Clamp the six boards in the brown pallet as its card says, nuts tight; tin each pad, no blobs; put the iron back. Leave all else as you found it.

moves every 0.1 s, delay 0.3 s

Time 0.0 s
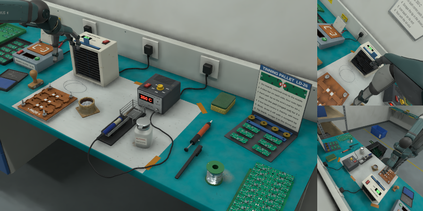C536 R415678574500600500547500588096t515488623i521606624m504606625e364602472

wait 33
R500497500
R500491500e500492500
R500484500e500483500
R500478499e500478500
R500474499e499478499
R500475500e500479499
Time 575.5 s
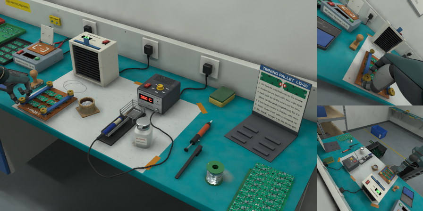C536 R372717555500600500573500569016t516525625i515567625m507545571e328583508

Rt491509499i508492499
Rt500510499i501491499
Rt506510499i495490498
Rt508509499i494491498
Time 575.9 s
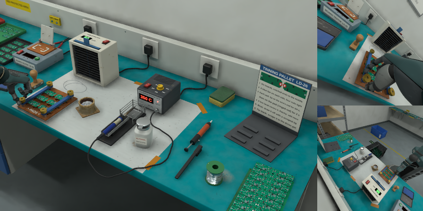C536 R372717555500600500573500569008t499530625i531561625m507545571e328583508

Rt507505500i495494498
Rt508504500i496495498
Rt509503499i495495497
Rt510504498i494495497
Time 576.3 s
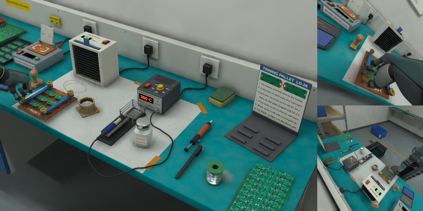C536 R372717555500600500573500569000t502536624i528557625m507545571e328583508

Rt511504498i494495497
Rt511506498i493495498
Rt511507498i494494498
Rt510508498i495493498
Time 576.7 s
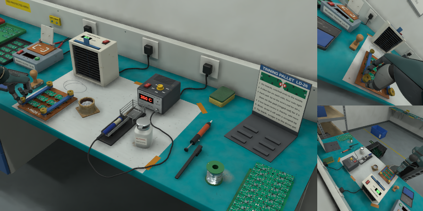C536 R372717555500600500573500569006t506532624i523560625m507545571e328583508

hold
Rt504498500i498503500
Rt503496500i499505500
Rt500496500i500505500
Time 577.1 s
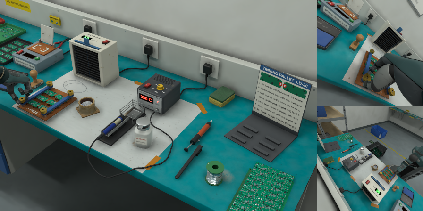C536 R372717554500600500573500569010t514529625i516562625m507545571e328583508

Rt494498500i506503500
Rt487502500i512498500
Rt484506500i515494500
Rt488508499i511492499
